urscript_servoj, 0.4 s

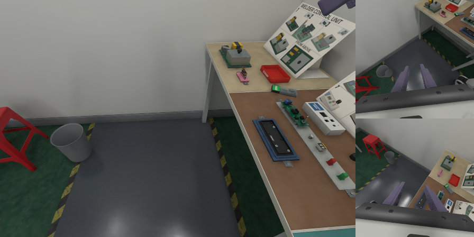R joints 115 70 -58 108 -75 103 22, 425 -310 449, 57 25 -78, 40 -92 0, 68. L joints 84 62 -40 97 -87 100 0, 511 324 365, 48 -32 -82, -56 -83 0, 38. Torso joints 359. Base. Head -8 46. Camera 149 -11 509, 69 -10 -72, -14 -99 0
servoj([2.0039, 1.2216, -1.0105, 1.8794, -1.3137, 1.7935, 0.3783]) # right
rq_move(120) # right
servoj([1.4691, 1.0906, -0.6925, 1.6932, -1.5181, 1.7473, 0.0051]) # left
rq_move(180) # left
set_torso([0.359])
set_base([0.000, 0.000, 0.0000])
set_head([-0.1394, 0.8010])

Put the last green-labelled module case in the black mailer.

servoj([2.0031, 1.2255, -1.0094, 1.8807, -1.3111, 1.7942, 0.3762]) # right
servoj([1.4693, 1.0869, -0.6942, 1.6926, -1.5203, 1.7464, 0.0068]) # left
set_base([0.115, -0.003, -0.0740])
